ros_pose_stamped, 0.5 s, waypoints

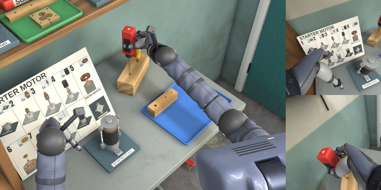R 862 -181 242, 71 56 -42, 61 -79 -4, 36, tips 15 19 124, 22 70 125, 4 70 125, -12 70 122, -28 65 109. L 596 182 207, 9 -38 -92, -97 -24 0, 96, tips 15 12 123, 21 -106 124, 4 -106 125, -13 -107 122, -28 -104 102. Base. Camera -82 304 1145, 57 -33 -75, -49 -87 1
right_pose: {position: {x: 0.8625, y: -0.1809, z: 0.2416}, orientation: {x: -0.802, y: -0.263, z: -0.503, w: 0.187}}
right_gripper: {position: 0.0360}
right_thumb: {thumb_x: 0.0155, thumb_y: 0.0188, thumb_z: 0.1244}
right_index: {index_x: 0.0216, index_y: 0.0697, index_z: 0.1254}
right_middle: {middle_x: 0.0043, middle_y: 0.0699, middle_z: 0.1247}
right_ring: {ring_x: -0.0120, ring_y: 0.0703, ring_z: 0.1220}
right_little: {little_x: -0.0284, little_y: 0.0649, little_z: 0.1086}
left_pose: {position: {x: 0.5959, y: 0.1818, z: 0.2072}, orientation: {x: 0.771, y: -0.604, z: 0.157, w: 0.123}}
left_gripper: {position: 0.0960}
left_thumb: {thumb_x: 0.0151, thumb_y: 0.0120, thumb_z: 0.1231}
left_index: {index_x: 0.0211, index_y: -0.1057, index_z: 0.1242}
left_middle: {middle_x: 0.0040, middle_y: -0.1062, middle_z: 0.1253}
left_ring: {ring_x: -0.0125, ring_y: -0.1069, ring_z: 0.1215}
left_little: {little_x: -0.0281, little_y: -0.1044, little_z: 0.1022}
base: {forward: 0.0000, left: 0.0000, turn_left: 0.000}

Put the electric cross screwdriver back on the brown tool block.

right_pose: {position: {x: 0.8593, y: -0.1796, z: 0.2381}, orientation: {x: -0.796, y: -0.273, z: -0.513, w: 0.172}}
right_gripper: {position: 0.0216}
right_thumb: {thumb_x: 0.0178, thumb_y: 0.0513, thumb_z: 0.1144}
right_index: {index_x: 0.0210, index_y: 0.0549, index_z: 0.1214}
right_middle: {middle_x: 0.0047, middle_y: 0.0573, middle_z: 0.1197}
right_ring: {ring_x: -0.0119, ring_y: 0.0659, ring_z: 0.1211}
left_pose: {position: {x: 0.5954, y: 0.1819, z: 0.2075}, orientation: {x: 0.771, y: -0.604, z: 0.158, w: 0.123}}
